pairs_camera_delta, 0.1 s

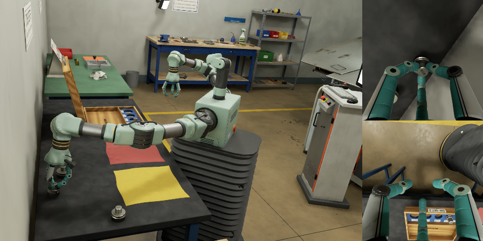R -65 -174 2116, -10 93 36, -12 35 -93, 50, tips 0 -33 147, 28 16 146, -29 17 147. L -481 241 1217, -23 95 20, -13 17 -98, 17, tips 0 16 145, 14 -8 145, -14 -11 146. Base. Camera 761, 10 -93 -36

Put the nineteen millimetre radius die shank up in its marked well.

R: position x=-1 y=+0 z=-1 grip=+1 thumb thumb_x=+0 thumb_y=+0 thumb_z=+0 index index_x=+1 index_y=+0 index_z=+1 middle middle_x=+0 middle_y=+0 middle_z=+1 | L: position x=+9 y=-43 z=+0 rotation rx=-0.2 ry=+0.8 rz=+0.6 grip=-1 thumb thumb_x=+0 thumb_y=-24 thumb_z=-16 index index_x=-31 index_y=+17 index_z=-25 middle middle_x=+30 middle_y=+21 middle_z=-26 | base forward=+0 left=+0 turn_left=+0.0
